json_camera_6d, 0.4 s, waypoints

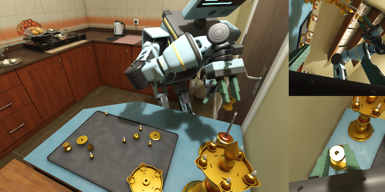R 280 7 475, 18 98 -7, -97 16 -20, 29. L 367 -16 830, -56 28 -78, 24 -85 -47, 110. Base. Camera 578, -1 -83 -56
{"right": {"position": [0.280, 0.007, 0.475], "rotation": [0.186, -0.108, -0.977, -0.966, 0.161, -0.202], "gripper": 0.029}, "left": {"position": [0.367, -0.016, 0.830], "rotation": [0.795, 0.450, -0.407, 0.237, -0.848, -0.474], "gripper": 0.110}, "base": [0.000, 0.000, 0.000]}

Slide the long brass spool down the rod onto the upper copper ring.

{"right": {"position": [0.310, 0.016, 0.468], "rotation": [0.227, -0.122, -0.966, -0.950, 0.192, -0.247], "gripper": 0.000}, "left": {"position": [0.367, -0.016, 0.830], "rotation": [0.794, 0.450, -0.408, 0.236, -0.848, -0.474], "gripper": 0.110}, "base": [0.000, 0.000, 0.000]}
